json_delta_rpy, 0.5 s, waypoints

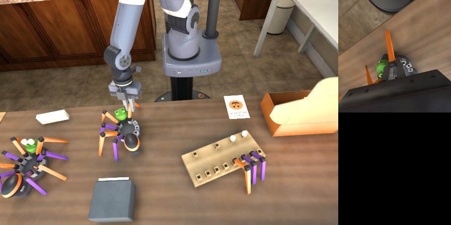R 392 -247 84, 16 -3 -99, 26 97 1, 12. Base. Camera 876 -65 687, -59 -3 -80, 4 100 -7

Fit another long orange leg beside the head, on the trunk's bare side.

{"arm": {"position": {"x": 0.5, "y": -0.2, "z": -2.5}, "rotation": {"roll": 0.2, "pitch": 0.4, "yaw": 0.0}, "grip": 0.25}}
